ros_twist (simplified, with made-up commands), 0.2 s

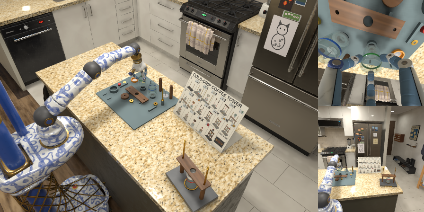R 740 50 118, 20 2 -98, 27 96 8, 47, tips 0 -30 146, 28 16 146, -28 16 146. Base. Camera -116 -1082 1163, 49 55 -68, 74 -67 0

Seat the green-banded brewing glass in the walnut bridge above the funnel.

twist: {linear: {x: -0.002, y: 0.002, z: 0.009}, angular: {x: 0.00, y: 0.00, z: 0.00}}
gripper: {position: 0.032}
thumb: {thumb_x: 0.000, thumb_y: 0.000, thumb_z: 0.000}
index: {index_x: 0.000, index_y: 0.000, index_z: 0.000}
middle: {middle_x: 0.000, middle_y: 0.000, middle_z: 0.000}
cmd_vel: {linear: {x: 0.000, y: 0.000}, angular: {z: 0.00}}
